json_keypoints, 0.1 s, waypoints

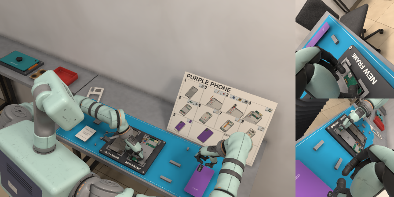R 509 -360 119, 0 0 -100, -13 99 0, 1, tips 15 29 91, 15 50 92, 6 36 62. L 409 -87 23, 0 0 -100, -16 99 0, 16, tips 15 -20 95, 13 -61 96, 5 -37 63. Base. Camera -192 -598 1053, 60 46 -66, 63 -77 4
{"right": {"points": [509.5, -359.5, 238.8, 510.3, -370.2, 118.8, 507.6, -349.2, 118.8], "thumb": [14.8, 29.3, 90.5], "index": [15.2, 49.6, 91.8], "middle": [5.6, 36.5, 61.9]}, "left": {"points": [408.6, -86.2, 142.6, 405.9, -68.7, 22.5, 411.6, -104.6, 22.6], "thumb": [15.5, -19.9, 94.9], "index": [13.1, -61.1, 95.6], "middle": [4.9, -36.8, 62.9]}, "base": [0.0, 0.0, 0.000]}

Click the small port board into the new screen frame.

{"right": {"points": [508.6, -359.7, 238.3, 509.8, -370.3, 118.3, 507.0, -349.1, 118.3], "thumb": [14.0, 28.8, 90.6], "index": [15.2, 49.5, 91.7], "middle": [5.6, 36.7, 62.2]}, "left": {"points": [406.7, -86.8, 145.4, 406.2, -71.7, 25.5, 411.0, -100.6, 25.4], "thumb": [14.5, -24.9, 91.8], "index": [14.1, -53.1, 92.6], "middle": [4.8, -36.8, 63.0]}, "base": [0.0, 0.2, 0.000]}
